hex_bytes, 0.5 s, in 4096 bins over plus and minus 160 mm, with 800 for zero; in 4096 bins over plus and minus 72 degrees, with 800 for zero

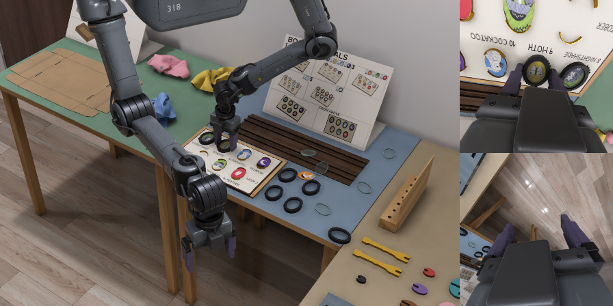R -49 1114 972, 0 100 0, -90 0 -43, 94. L -16 1332 1682, 1 100 1, -82 0 57, 53. Base. Camera 1361, 0 63 77, 100 0 0

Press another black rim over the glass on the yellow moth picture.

8008008008008008000007F88018098008008008D6800800800
